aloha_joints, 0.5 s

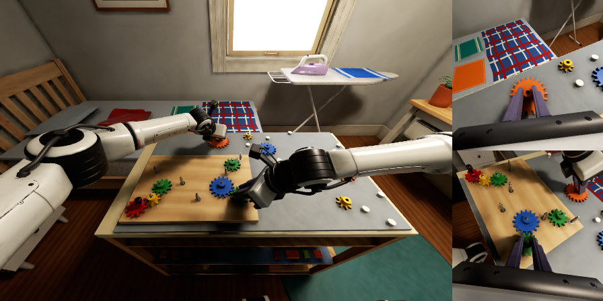R joints 91 51 -105 134 -123 56 48, 410 -81 61, 37 38 -85, 71 -70 0, 22. L joints 84 2 -102 49 -110 42 38, 726 -30 38, 60 -24 -77, -38 -93 0, 24. Torso joints 317. Base. Camera 152 -9 490, 73 -8 -68, -10 -99 0
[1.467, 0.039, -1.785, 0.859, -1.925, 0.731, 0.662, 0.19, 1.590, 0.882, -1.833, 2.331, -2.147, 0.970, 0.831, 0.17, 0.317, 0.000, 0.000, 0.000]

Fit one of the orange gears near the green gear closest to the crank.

[1.470, 0.041, -1.785, 0.865, -1.927, 0.733, 0.666, 0.00, 1.591, 0.885, -1.832, 2.332, -2.146, 0.970, 0.828, 0.26, 0.317, 0.000, 0.000, 0.000]
